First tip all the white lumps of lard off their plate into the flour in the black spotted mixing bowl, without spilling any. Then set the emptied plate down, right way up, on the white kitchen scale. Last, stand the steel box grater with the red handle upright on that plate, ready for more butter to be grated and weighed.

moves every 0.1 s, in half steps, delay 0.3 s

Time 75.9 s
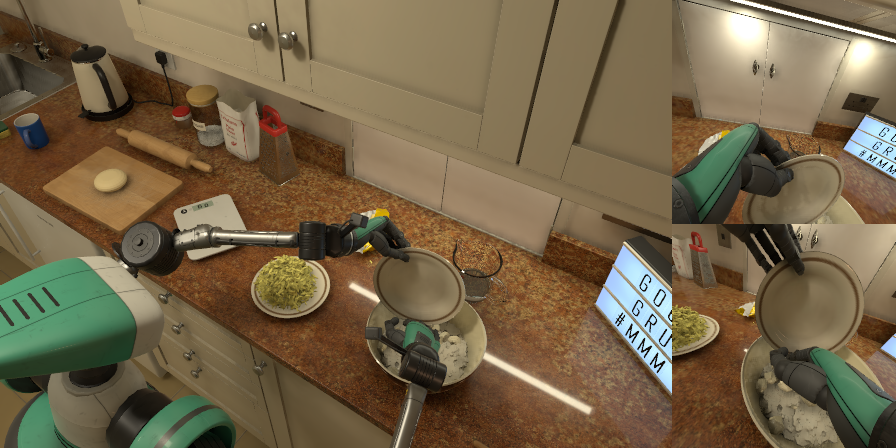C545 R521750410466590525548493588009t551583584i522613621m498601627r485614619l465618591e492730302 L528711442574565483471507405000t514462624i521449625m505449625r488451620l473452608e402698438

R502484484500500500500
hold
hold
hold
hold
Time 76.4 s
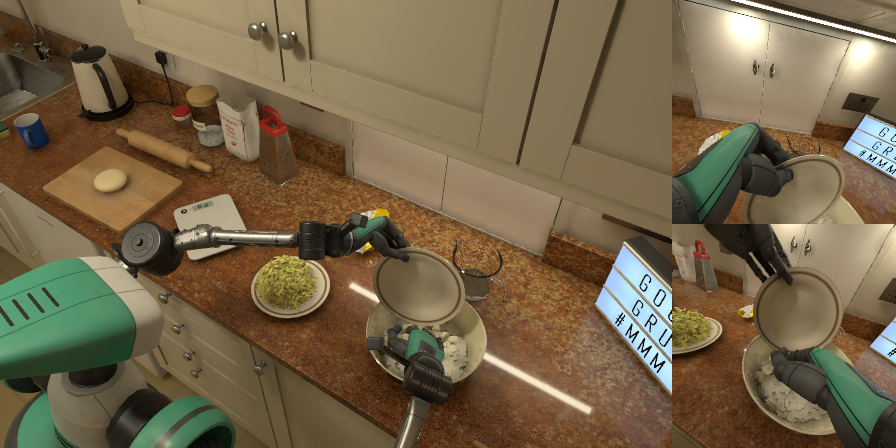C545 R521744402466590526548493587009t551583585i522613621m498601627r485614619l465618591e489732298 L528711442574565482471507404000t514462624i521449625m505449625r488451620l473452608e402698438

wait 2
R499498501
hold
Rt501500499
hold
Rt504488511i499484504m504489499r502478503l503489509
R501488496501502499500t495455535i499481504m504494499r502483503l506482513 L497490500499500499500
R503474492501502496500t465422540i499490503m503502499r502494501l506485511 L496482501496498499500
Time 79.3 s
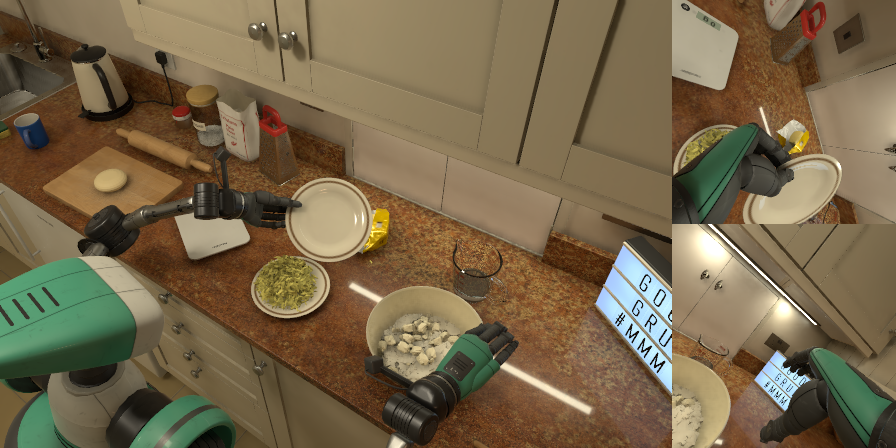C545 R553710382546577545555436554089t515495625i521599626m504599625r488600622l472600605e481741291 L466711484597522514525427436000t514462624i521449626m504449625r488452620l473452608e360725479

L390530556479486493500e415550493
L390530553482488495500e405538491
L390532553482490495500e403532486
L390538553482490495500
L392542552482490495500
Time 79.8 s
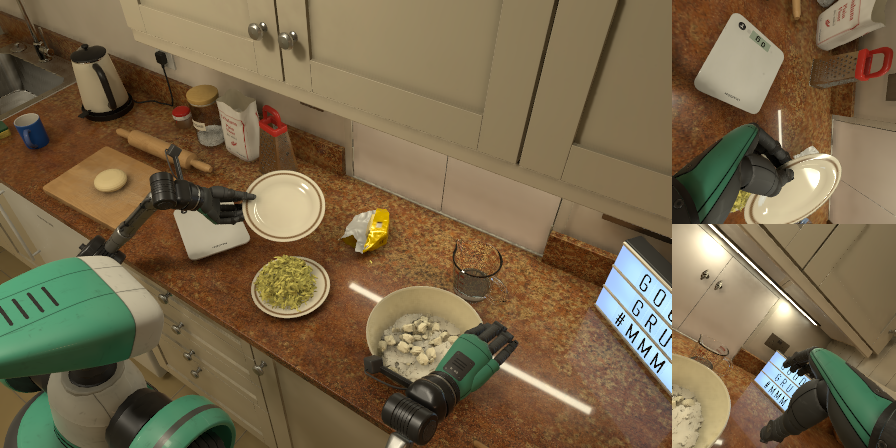C545 R553710382546577545555436554089t515495625i521599626m504599625r488600622l472600605e481741291 L437719499595519525528414458000t514462624i521449626m504449625r488452620l473452608e345749478

L395548549482490495500m501511494r500504498
L397552547483490494500
L397558544485490496500
L397558544486492497500i498520489m499509495
L407552540486492497500t504461478i498520490m498508496
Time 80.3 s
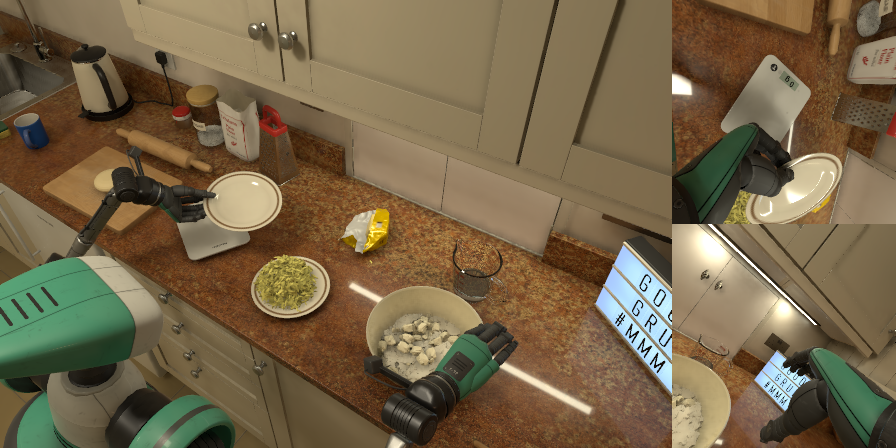C545 R553710382546577545555436554089t515495625i521599626m504599625r488600622l472600605e481741291 L409731513593520530528407475000t514462624i521449625m506448625r488452620l473452608e320756471

L420544536489492497500
L442532526492494497500m499511495
L463520516494496497500m501512493
L483508508496498499500m501514492
Lm500512493
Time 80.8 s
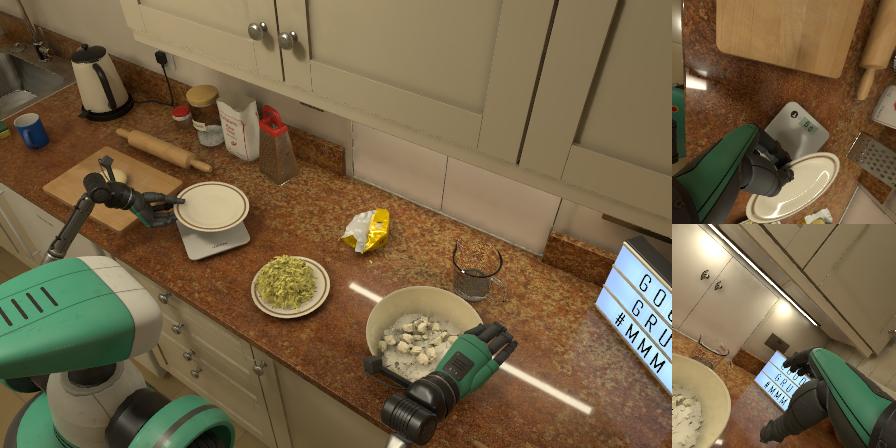C545 R552710382546577545555436554089t515495625i521599626m504599625r488600622l472600605e481741291 L385745523591522534527405488000t514462624i521449626m504448625r488452620l473452608e303763459

Li499519490m497507497
Lm498508496
Li499520490m501513493
hold
hold
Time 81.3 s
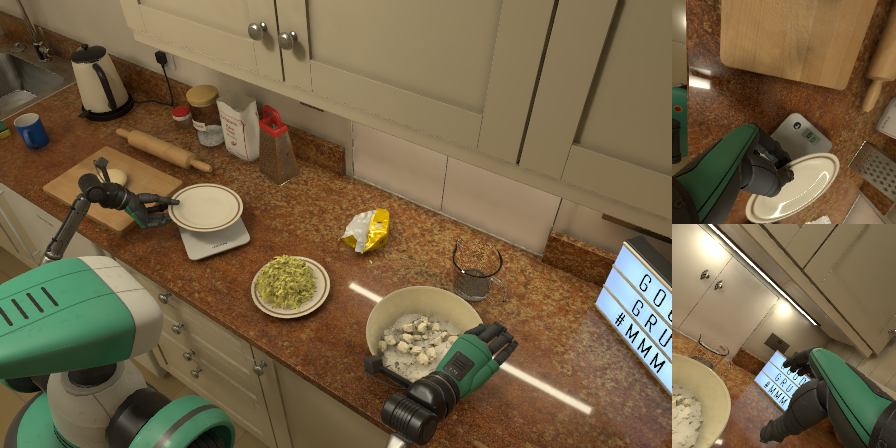C545 R553710382546577545555436554089t515495625i521599626m504599625r488600622l472600605e481741291 L381747525591522535527404491000t514462624i520449625m504448625r488452620l473452608e302764457

L501500499499500501500
L503504500494502506500
L504508499489504508500
L506512500487504513500
L506514500486504517500
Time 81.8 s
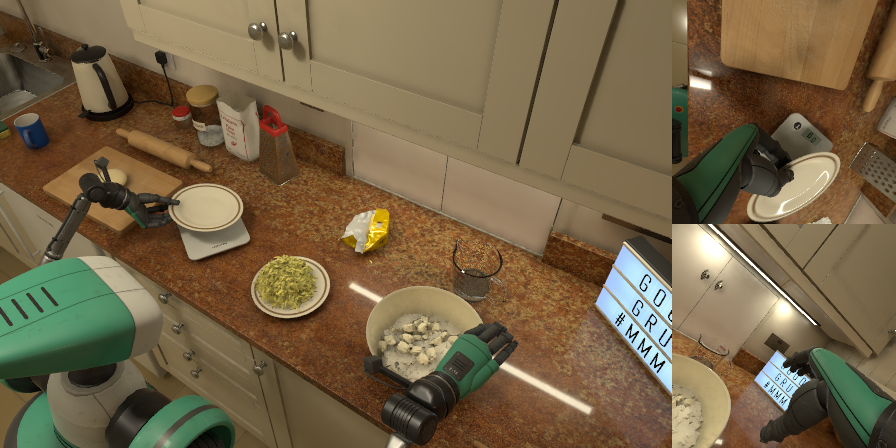C545 R552710382546577545555436554089t515495625i521599626m504599625r488600622l472600605e481741291 L382747525591524534529405491000t514462624i520449625m504448625r488452620l473452608e302764457

L504514501484504521500
L503516500484502521500
L501516499488500520500
L501514499491498520500
L500510500494498517500
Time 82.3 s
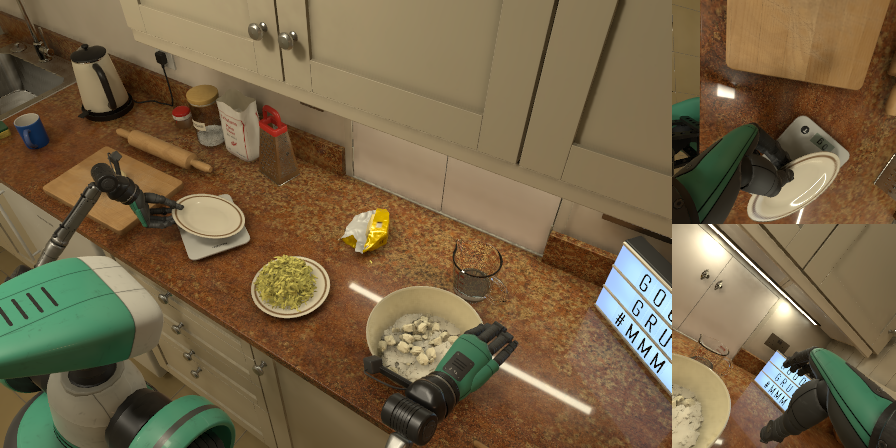C545 R552710382546577545555436554089t515495625i521599626m504599625r488600622l472600605e481741291 L383752525587542527543410502000t514462624i520449625m504448625r488452620l473452608e303757463

L500508500496498510500m501511495e507486510
L500506500497500506500e499486504
L500502500t504463479m499508495
Lm497505498
L500500500i499522489m497506497
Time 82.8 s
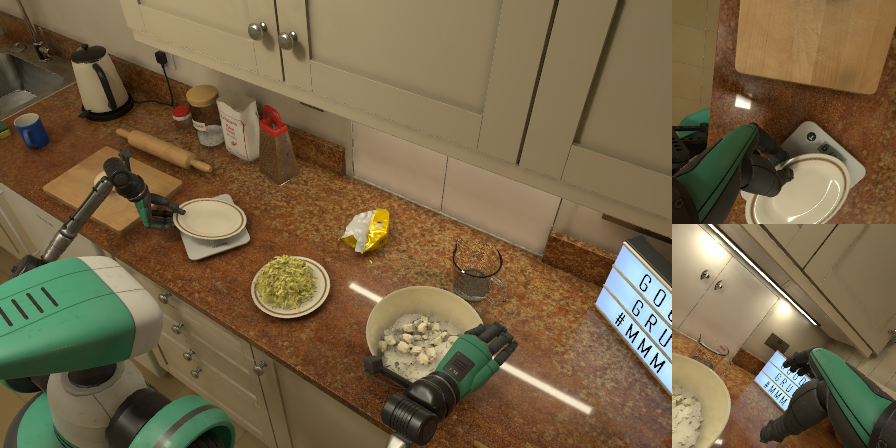C545 R553710382546577545555436554089t515495625i521599626m504599625r488600622l472600605e481741291 L383755525580555525555417509000t514461624i520449626m507449625r488452620l473452608e307753467

Lm500510494r501505497
hold
Li499522489m501511493
L500500500m500510494
Lm499508496
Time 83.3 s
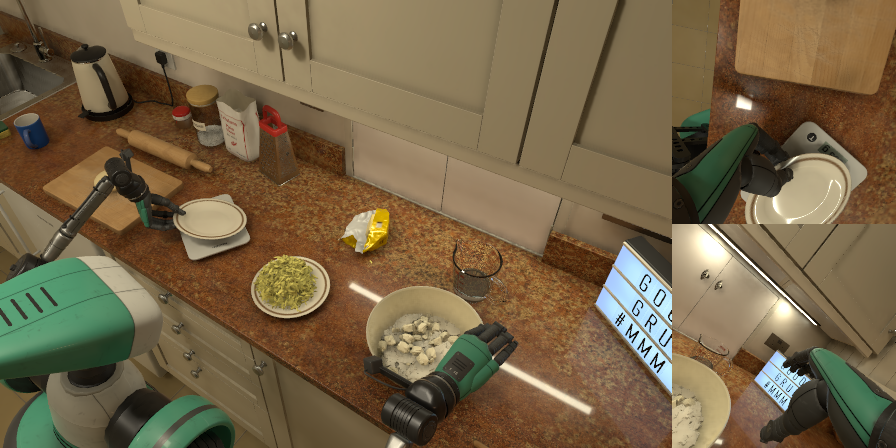C545 R552710382546577545555436554089t515495625i521599626m504599625r488600622l472600605e481740291 L383756525579556525555417509000t514461624i520448626m505449625r487451620l473452608e307752467

Lt504463479m498506497
Lm499509495
hold
L501500499t503469485i498518492m500508496r501504498
Lt501488496i499507498m501503499r500502499
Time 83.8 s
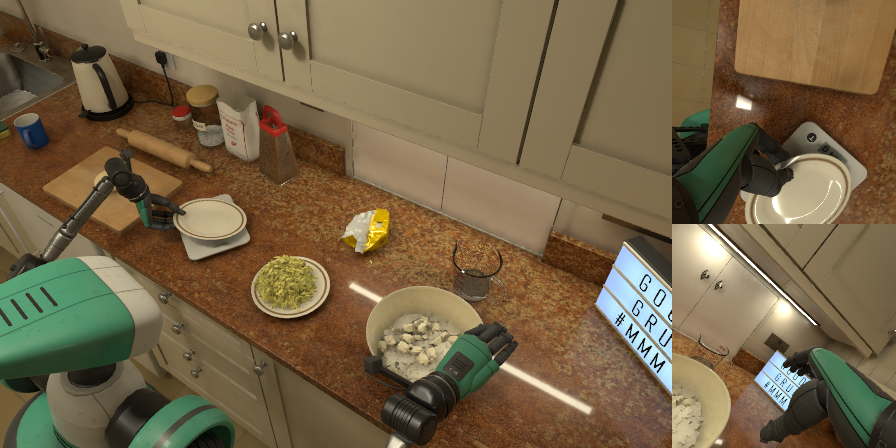C545 R552710382546577545555436554089t515495625i521599626m504599625r488600622l472600605e481740291 L383756525579556525555417509000t514461624i521448626m505449625r487451620l473452608e307752467

Lt500501500i500499500m501500500r500499500l500499500
Lt500501500m501499500r500499500
Lt500501500i500495501m501498500r500498500l500498500
Lt500500499i500495500m501497500r500498500l500498500
Lt500503499i500491500m500494500r500495500l500495500
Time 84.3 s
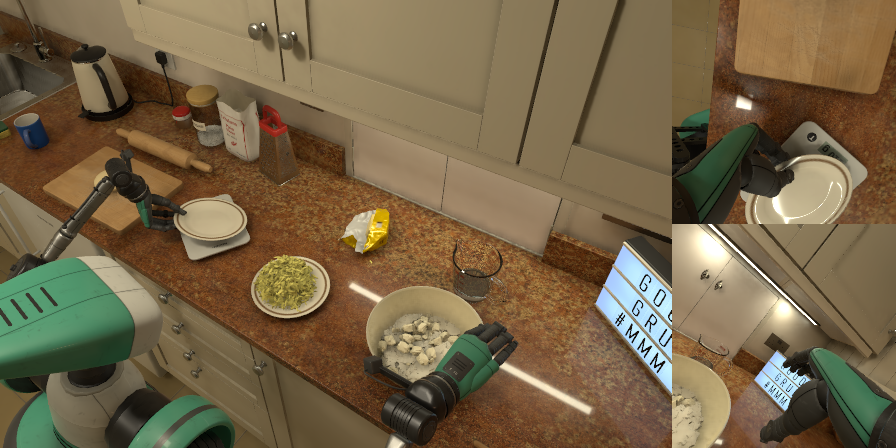C545 R552710382546577545555436554089t515495625i521599626m504599625r488600622l472600605e481740291 L383756525579556525555417509001t514464624i521448626m505449625r487450620l472451609e307752467

Lt501509500i500489498m499489500r500490500l500482500
Lt501514500i500482498m499486500r500486501l501476499
Lt501516500i500481499m499486500r499478501l503474499
Lt500514500i500484500m499484500r500482500l501486500
Lt500508501m499488500r501486500
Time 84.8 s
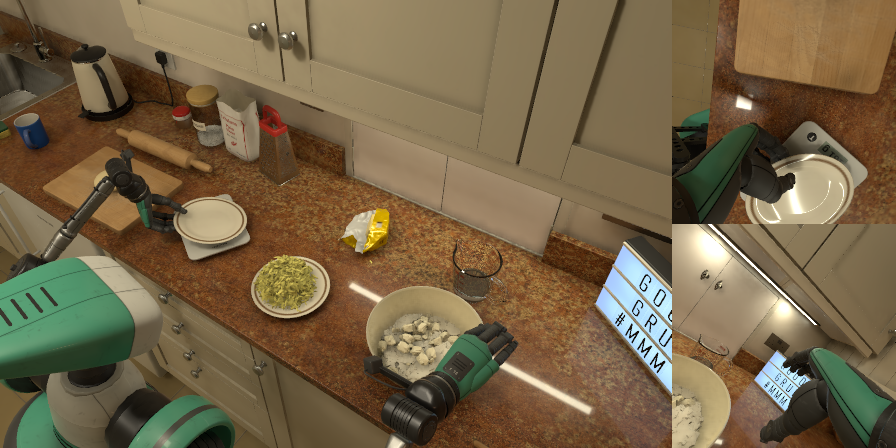C545 R553710382546577545555436554089t515495625i521599626m504599625r488600622l472600605e481740291 L383756525579556525555417509016t514471624i521439625m505439625r487440620l472438609e307752467

Lt500503500m499492499r501495500l499499501
Lm500496499r501500500
Li500501501m500499500
Lm500502500
hold
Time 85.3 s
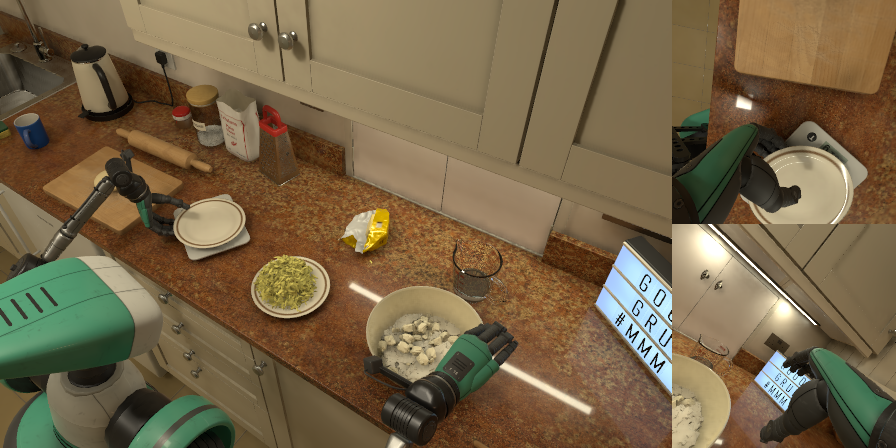C545 R553710382546577545555436554089t515495625i521599626m504599625r488600622l472600605e481740291 L383756525579556525555417509052t515486624i521420625m504419625r487418621l473418609e307752467

Li500502500m500502500r500502500
hold
hold
L497498500500500503500
L494500500500500506500e494486503
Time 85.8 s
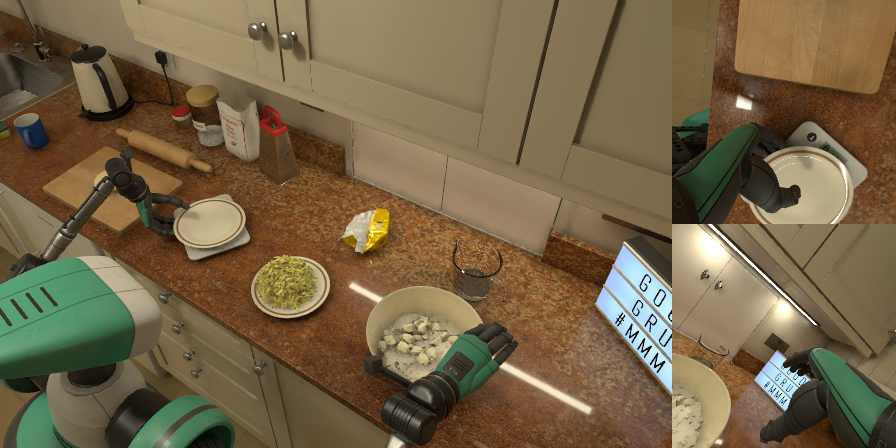C545 R552710382546577545555436554089t515495625i521599626m504599625r488600622l472600605e481740291 L383756525579556525555417509050t515485624i521420626m504420625r488420621l473418609e307752467

L489500500497498508500r500501501e490478504
L483500500496498510500i500501499e490478504
L477498500497500511500e490480501
L475498500498500510500e486478497
L472490500498500507500i500499500r500500499e479470495
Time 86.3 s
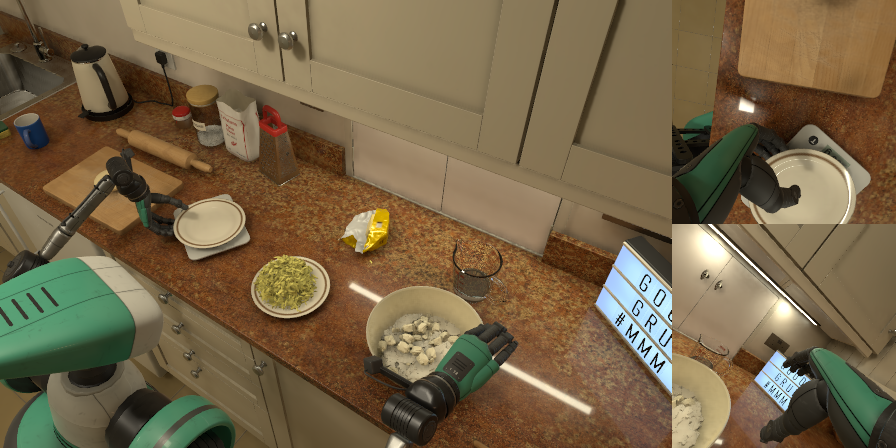C545 R553710382546577545555436554089t515495625i521599626m504599625r488600622l472600605e481741291 L382756525577559525559420510050t515485624i521421626m504420625r488420622l473418609e306750468

L470482498497500506500e479468495
L472464500499500501500e480464497
L477446500500500497500r500499500e487468498
L486436500502500493500e492470500
L493432498503500492500e496472501
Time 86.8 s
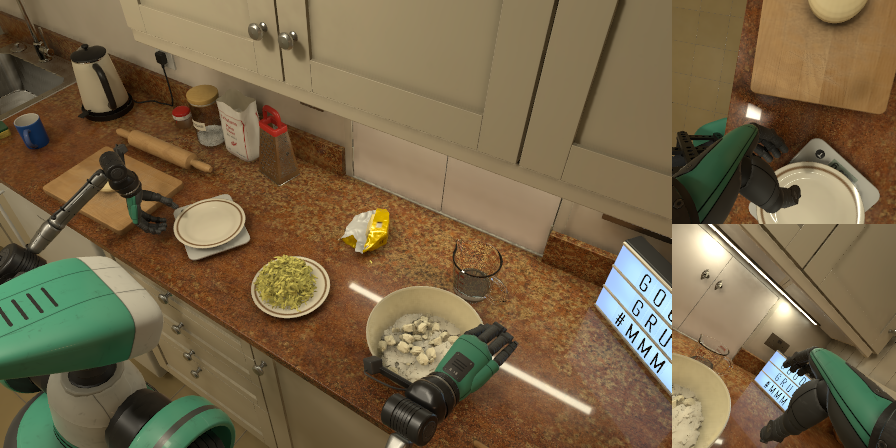C545 R552710382546577545555436554089t515495625i521599626m504599625r488600622l472600605e481741291 L375754525572565523564424512050t515485624i521421625m504420625r488421621l473418609e302743467

L499446499503502492500e500482503
L500464500502502493500e499486501
L500482500501500496500e501496501
R500498500 Le500498500
hold
